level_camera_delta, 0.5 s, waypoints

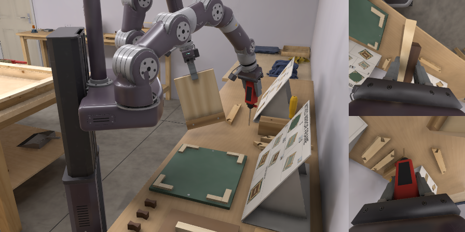R 339 432 1274, 30 92 27, -67 0 74, 46. L 89 386 1353, 29 95 -11, 2 11 99, 37. Base. Camera 659, 0 39 92, 100 0 0

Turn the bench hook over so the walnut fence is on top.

R499499500500500500490 L500494499518562492463 B500500500
